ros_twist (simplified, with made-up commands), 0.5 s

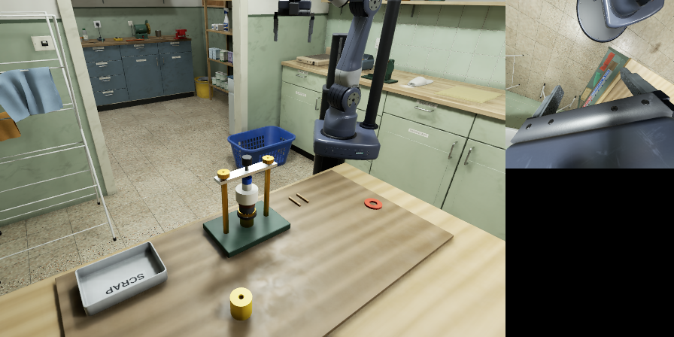R 228 -230 1238, 0 0 -100, 0 100 0, 110. Base. Camera 1440 -160 1360, -86 -15 -48, -18 98 1

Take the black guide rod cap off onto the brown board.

twist: {linear: {x: -0.001, y: 0.000, z: 0.000}, angular: {x: 0.00, y: 0.00, z: 0.00}}
gripper: {position: 0.110}
cmd_vel: {linear: {x: 0.065, y: -0.281}, angular: {z: 0.515}}
